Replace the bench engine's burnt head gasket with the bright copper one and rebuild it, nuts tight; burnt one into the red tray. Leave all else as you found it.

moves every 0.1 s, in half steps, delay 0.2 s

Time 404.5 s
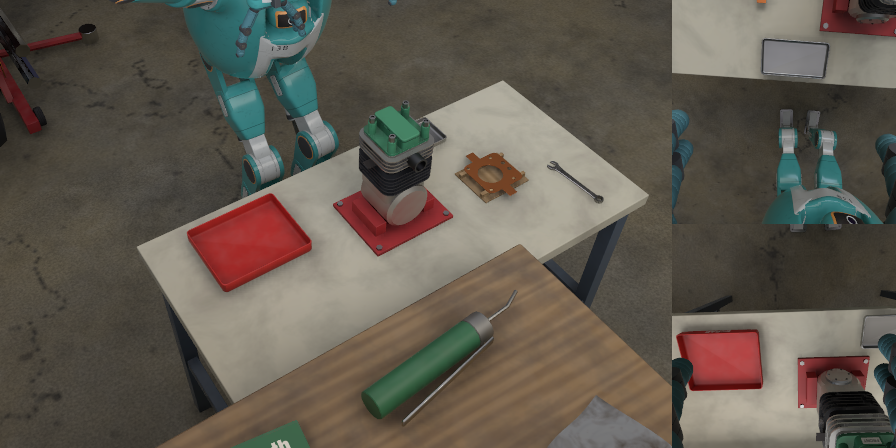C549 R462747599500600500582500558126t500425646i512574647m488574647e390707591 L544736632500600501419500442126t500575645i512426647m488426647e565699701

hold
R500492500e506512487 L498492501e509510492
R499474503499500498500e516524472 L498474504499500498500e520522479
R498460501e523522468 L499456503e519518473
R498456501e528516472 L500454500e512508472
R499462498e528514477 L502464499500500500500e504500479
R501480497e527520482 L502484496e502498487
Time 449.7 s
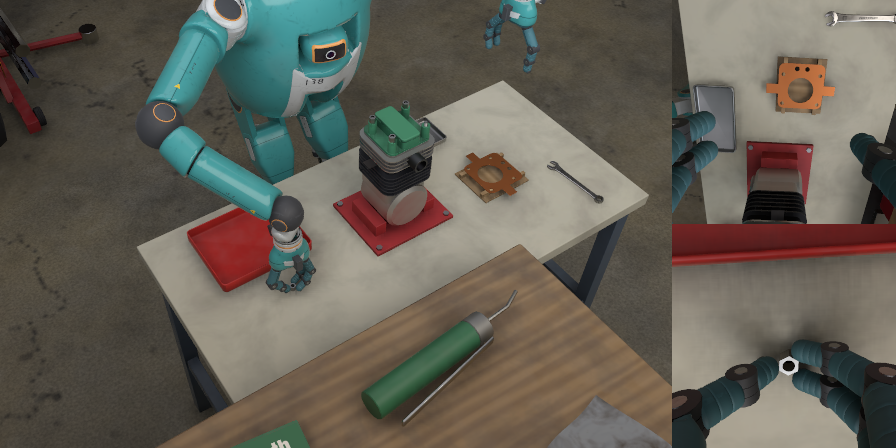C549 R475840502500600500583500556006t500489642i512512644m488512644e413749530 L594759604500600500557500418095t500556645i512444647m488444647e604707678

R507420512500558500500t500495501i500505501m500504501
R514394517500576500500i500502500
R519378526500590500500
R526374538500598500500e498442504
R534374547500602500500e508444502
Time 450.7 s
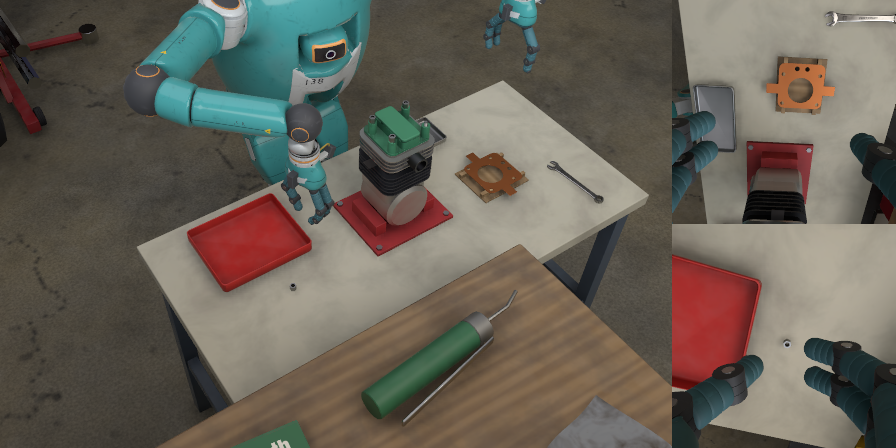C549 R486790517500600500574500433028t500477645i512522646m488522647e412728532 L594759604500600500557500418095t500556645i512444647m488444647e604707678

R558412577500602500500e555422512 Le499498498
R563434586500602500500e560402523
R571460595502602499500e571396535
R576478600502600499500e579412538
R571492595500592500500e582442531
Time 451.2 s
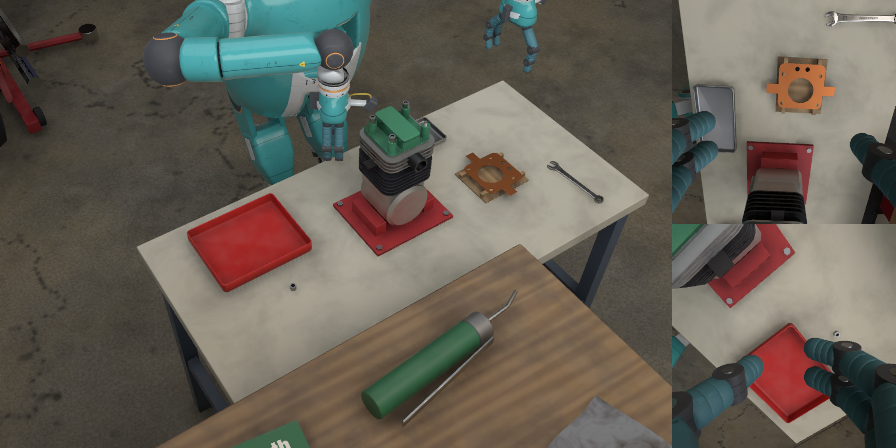C549 R500765537500600499489499401028t500477645i512522646m488522647e425710534 L594759604500600500557500418095t500556645i512444647m488444647e604707678

R563496586500580500500e575462526
R545504562502560499500e555478519
R528508537501540497500
R512506514499522498500
R502504503
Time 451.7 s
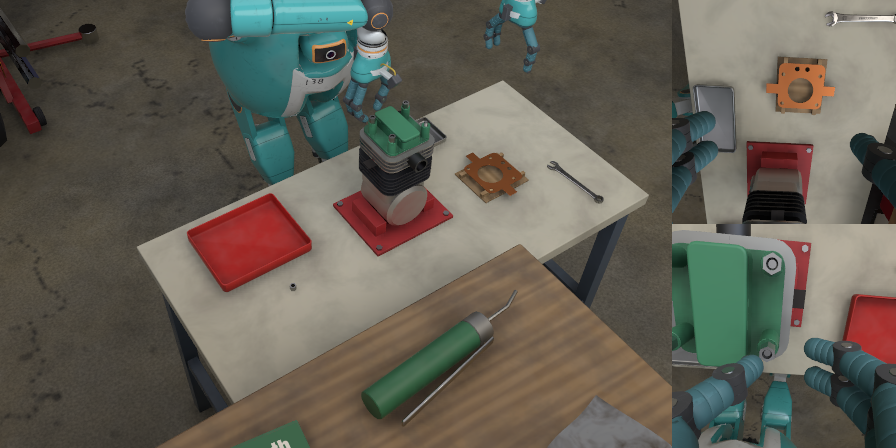C549 R518762561500600500421500439028t500477645i512522646m488522647e446694543 L595759604500600500557500418095t500556645i512444647m488444647e604707678

hold
hold
R502508499502500499500t500505500i500496500m500496500
R503516501
R502520499t500501500i500500501m500499500
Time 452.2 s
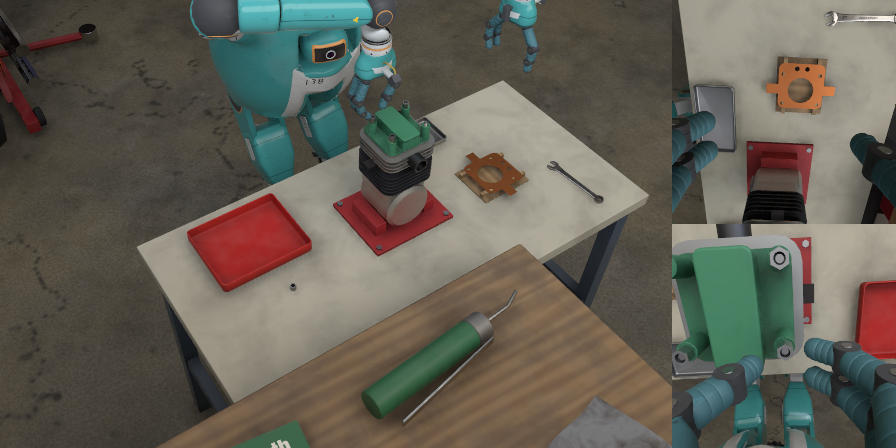C549 R518763562500600500417500444028t500477645i512522646m488522647e447694543 L594759604500600500557500418095t500556645i512444647m488444647e604707678

R500520500t500504499i500497499m500496499
R500518500t500501500i500498500m500499500
R501516502t500504499i500497499m500497499
R500510500t500506498i500495499m500495499
R500504500t500499500i500500501m500500501
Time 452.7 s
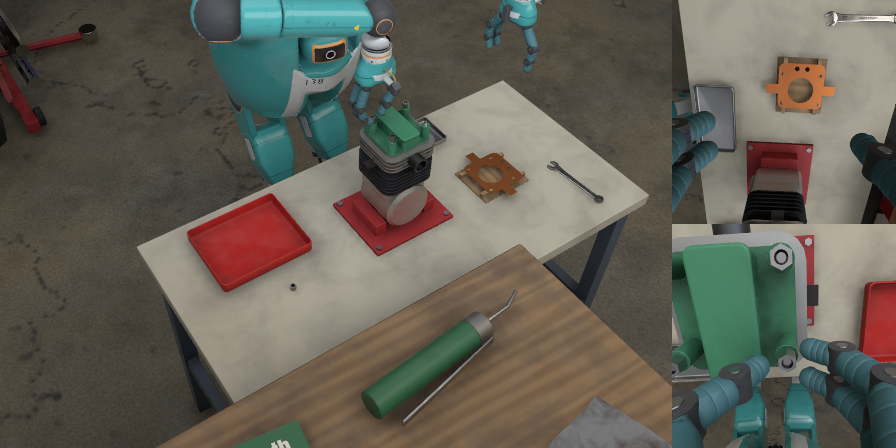C549 R519768562500600500417501444019t500482645i512518646m488518646e448696542 L594759604500600500557500418095t500556645i512444647m488444647e604707678

Rt500498501i500501501m500501501
Ri500502501
Rt500502501i500496500m500496500
Rt500504501i500495500m500494500
Rt500505500i500495500
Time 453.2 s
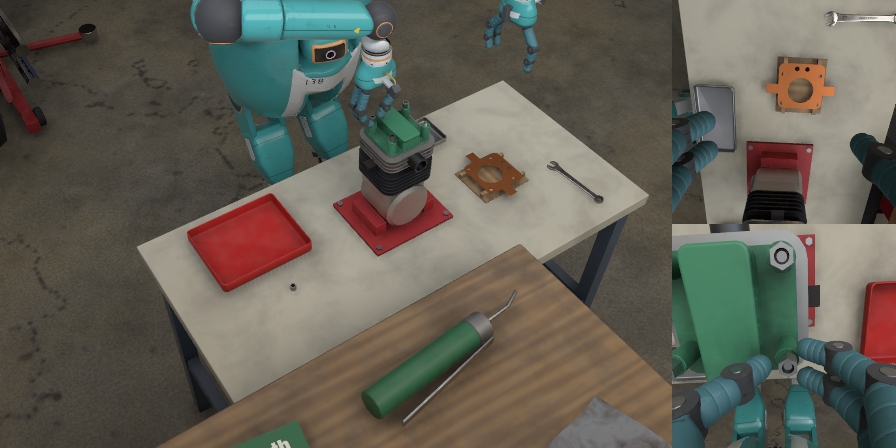C549 R519769562500600500417500444018t500482645i512517647m488517647e448696542 L594759604500600500557500418095t500556645i512444647m488444647e604707678

Rt500505500i500495500m500494500
Rt500506500i500495500m500499500
R500502500t500505500i500495500m500500499
Rt500500499i500494500
Rt500502499i500499499m500497499
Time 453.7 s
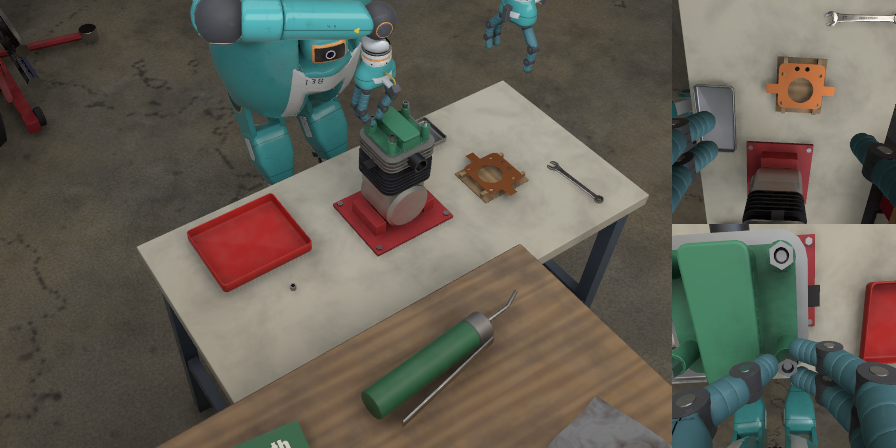C549 R519769562500600500417500444006t500488646i512511647m488512648e448696542 L594759604500600500557500418095t500556645i512444647m488444647e604707678

Rt500506497i500497498m500493498
Rt500511496i500495497m500491497
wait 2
Rm500491497
hold
R499500498500498500500
R499500498500488500500
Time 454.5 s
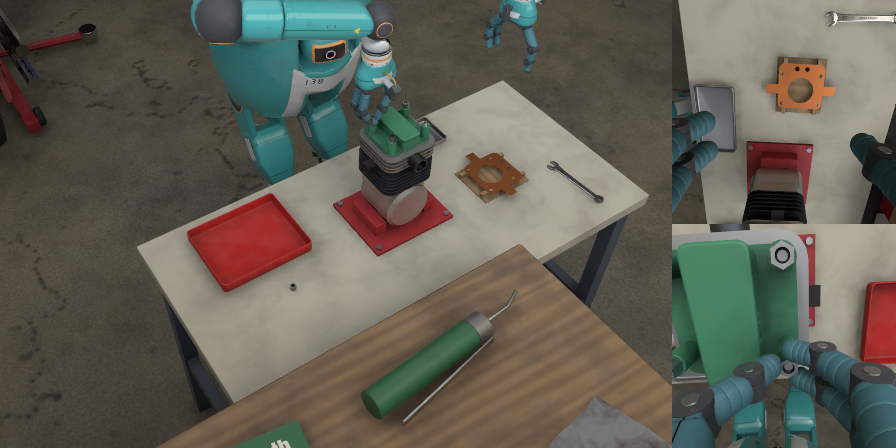C549 R519769562500600500417500444002t500490645i512507646m488511647e448696542 L595759604500600500557500418095t500556645i512444647m488444647e604707678

R500500500500474500500t500511495i500495498
R500500500500440500500t500512495i500494498m500490496
R497500499500406500500t500512494i500494497e498518489
R497500499499392498500t500513494i500493497m500490496
R498498497499388498500m500490496e496520489
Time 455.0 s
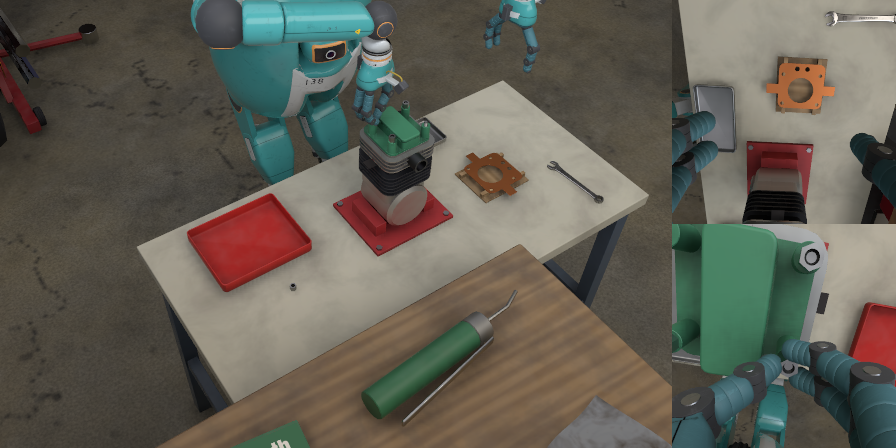C549 R519769562500600501439500421001t500490645i512507646m488511647e448698541 L594759604500600500557500418095t500556645i512444647m488444647e604707678

R498500497500388500500
R498500497500388500500i500493497
R499500494500388500500e498520489
R499500494500390500500
R500500493499390498500
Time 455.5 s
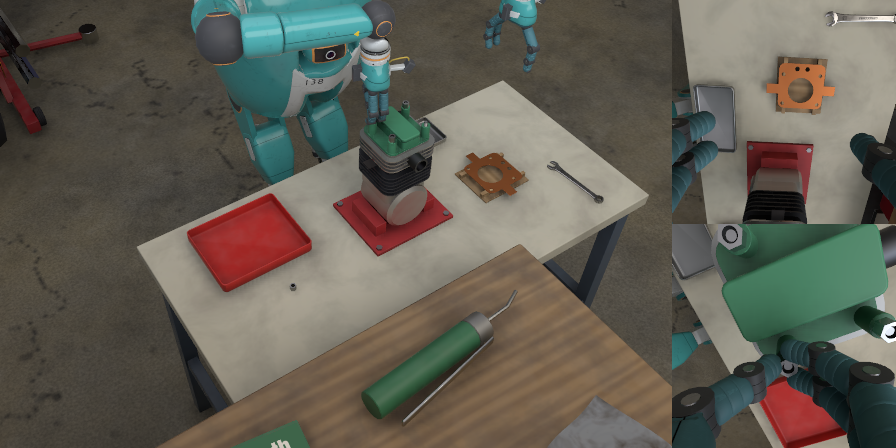C549 R518769563500600501537500407000t500490645i512506646m488509646e448704537 L594759604500600500557500418095t500556645i512444647m488444647e604707678

R500500493499388498500e500518493
R500498493500388500500
R502500492500390500500
R503500494500390500500
R503498494499388498500e503516494
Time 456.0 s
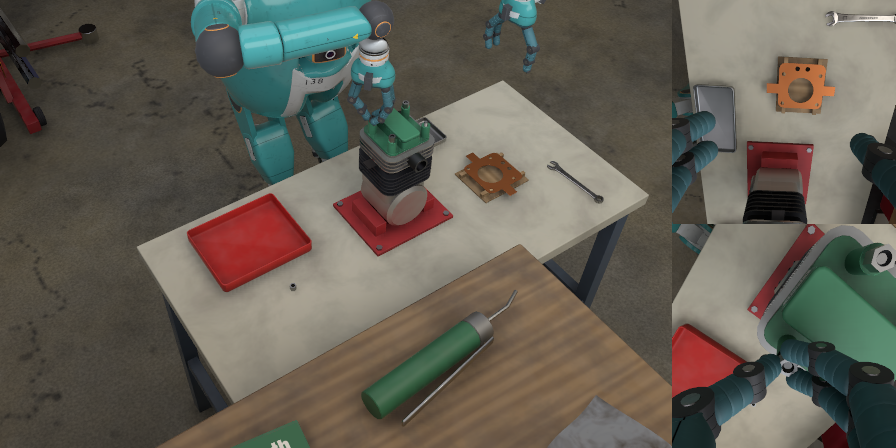C549 R517769562500600501599500484000t500490646i512506646m488509646e448709535 L594759604500600500557500418095t500556645i512444647m488444647e604707678

R505500493499388498500
R506500494499388498500
R506498494500390500500e504516495
R507500496500390500500e505512497
R505500497499388498500e505514497
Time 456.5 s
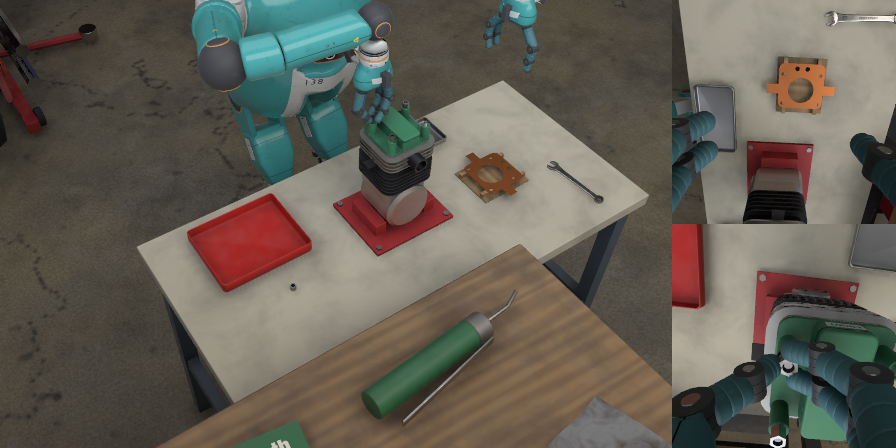C549 R517769562500600501557499582000t500491645i512506646m488509646e449715533 L594759604500600500557500418095t500556645i512444647m488444647e604707678

R506500499499388498500
R506500499500388500500
R504500500500388500500e511516498
R504500500499388498500
R504500502499388498500
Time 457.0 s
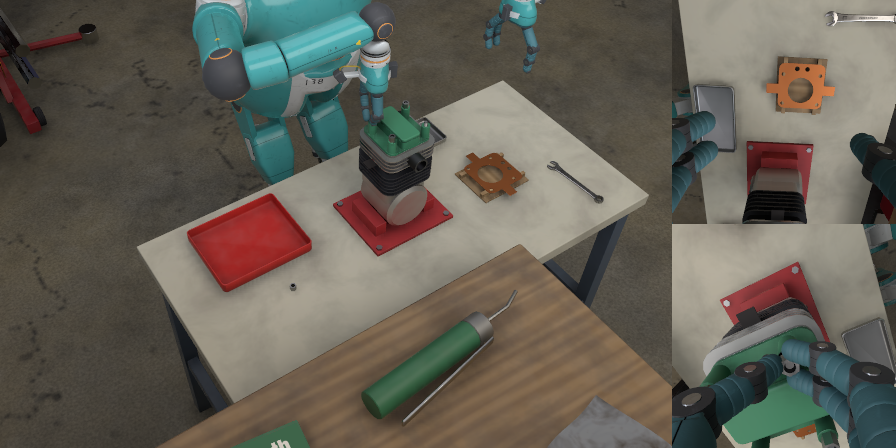C549 R518769561500600501458499591000t500491645i512507646m488510646e450720532 L594759604500600500557500418095t500556645i512444647m488444647e604707678

R501500502500388500500e509512499
R501500502498396501500
R500500500498434501500t500510495i500494497m500492496
R499500498500476500500t500511495i500493497m500491496
R499500498
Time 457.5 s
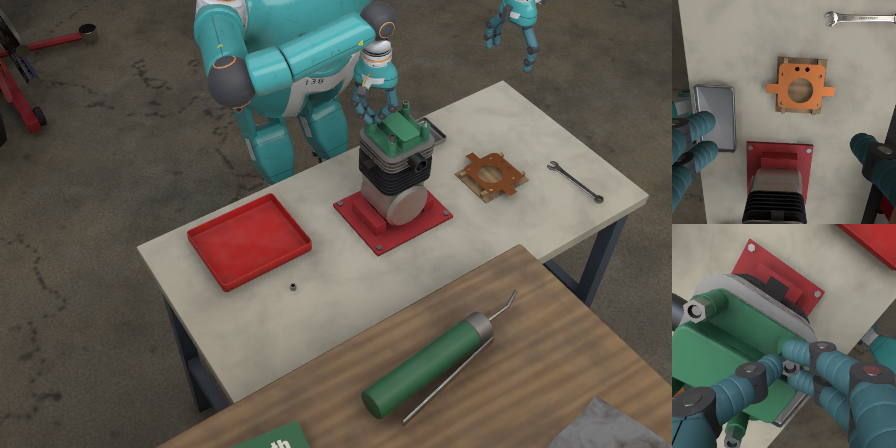C549 R519769562500600500404500527000t500491645i512507646m488510646e451723531 L595759604500600500557500418095t500556645i512444647m488444647e604707678

Rt500512494i500492496m500490496
hold
Rt500507496i500496498m500494497
R499500498500502500500t500498499i500504500m500501499
R499500498500506500500t500493500i500509501m500506500
R499500498500516500500t500492501i500509501m500506501
R499500498500554500500t500493501i500509501m500506501
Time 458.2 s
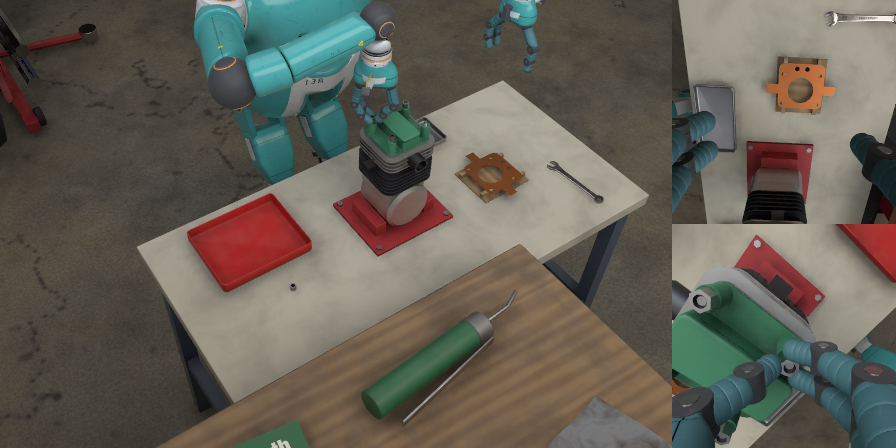C549 R519769562500600500403500523003t500490645i512508646m488511646e452724531 L594759604500600500557500418095t500556645i512444647m488444647e604707678

R499500498500594500500t500497501i500504501m500504501
R499500498500612500500t500499500i500501500m500502500e495482503
R497500499500616500500m500499500
R497500499500618500500m500499500e490478503
R498500501500618500500i500499500
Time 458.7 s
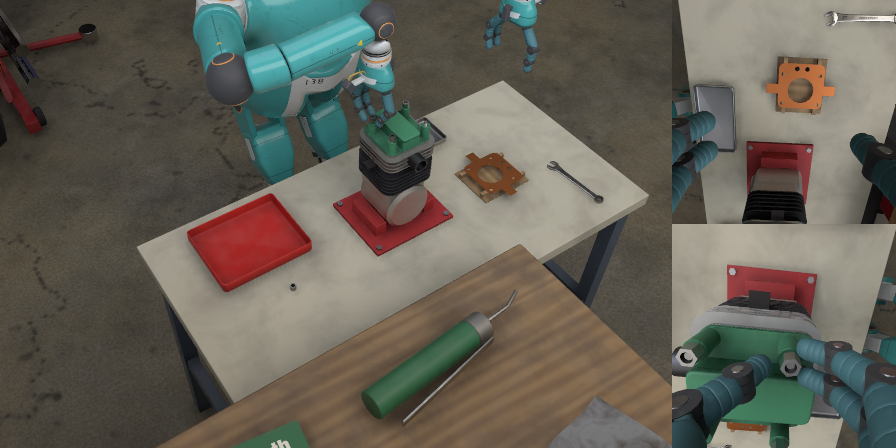C549 R519769561500600500449500586017t500483646i512517647m488517647e450721532 L595759604500600500557500418095t500556645i512444647m488444647e604707678

R498498501500618500500
R498498501500616500500e490480503
R498500501502618499500
R498500501502618499500
R498500501500618500500e494478506
